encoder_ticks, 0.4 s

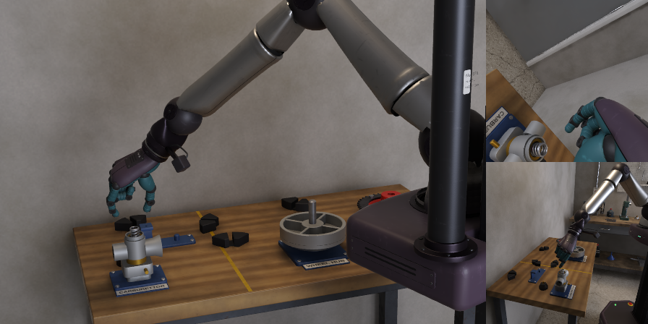R joints -12 53 18 79 14 13 -73, 652 299 982, 34 -14 -93, 31 95 -3, 32, tips 15 15 124, 15 79 125, 7 43 74, -10 41 65, -22 40 58. Torso joints 779. Camera -779 991 1563, 79 -54 -30, -57 -82 -4
1912,2653,2253,2943,2202,2193,1213,32,15,15,124,15,79,125,7,43,74,-10,41,65,-22,40,58,779

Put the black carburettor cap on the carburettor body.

1911,2648,2251,2943,2202,2198,1216,35,15,11,125,16,84,126,6,44,80,-10,40,66,-21,39,60,779
